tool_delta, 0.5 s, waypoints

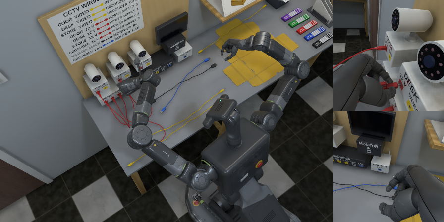R 267 1190 918, -42 88 -21, -44 0 90, 14, tips 14 27 124, 15 67 125, 7 44 74, -10 40 66, -21 39 59. L -277 1280 819, -40 72 57, 82 0 57, 0, tips 15 -37 124, 16 -58 125, 7 -45 63, -10 -43 56, -22 -42 51. Base. Camera 2246, -3 89 45, 100 3 0

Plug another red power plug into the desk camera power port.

R500500500500500500499t500500500i500500500m500500500r500500500l500500500 L507503505502500484500t505474488i506527486m500500501r500500500l500500500 B500500500
